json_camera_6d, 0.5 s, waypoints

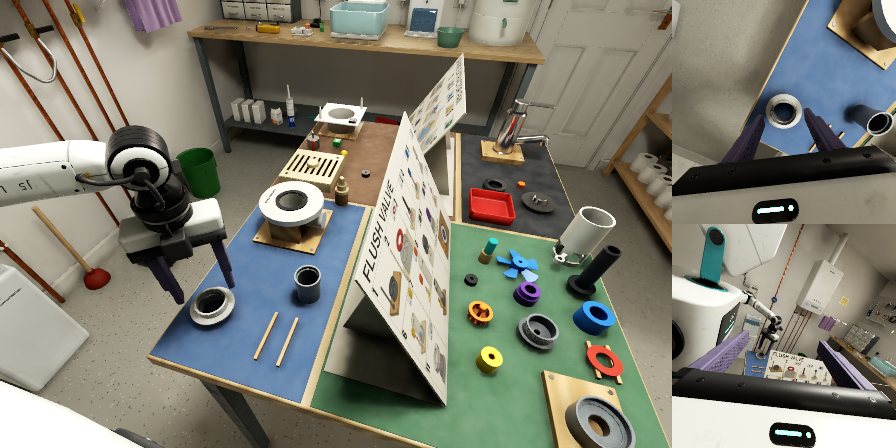R 258 29 71, -84 -32 44, 50 -76 41, 128. L -230 111 543, 0 73 69, 92 -27 28, 74. Base. Camera 523, 0 -73 -69
{"right": {"position": [0.258, 0.029, 0.071], "rotation": [-0.200, -0.567, -0.799, 0.500, -0.760, 0.415], "gripper": 0.128}, "left": {"position": [-0.230, 0.111, 0.543], "rotation": [-0.383, -0.633, 0.672, 0.924, -0.266, 0.276], "gripper": 0.074}, "base": [0.000, 0.000, 0.000]}

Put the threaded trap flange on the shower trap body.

{"right": {"position": [0.258, 0.029, 0.071], "rotation": [-0.199, -0.567, -0.799, 0.500, -0.760, 0.415], "gripper": 0.128}, "left": {"position": [-0.229, 0.140, 0.565], "rotation": [-0.383, -0.634, 0.672, 0.924, -0.266, 0.275], "gripper": 0.074}, "base": [0.000, 0.000, 0.000]}
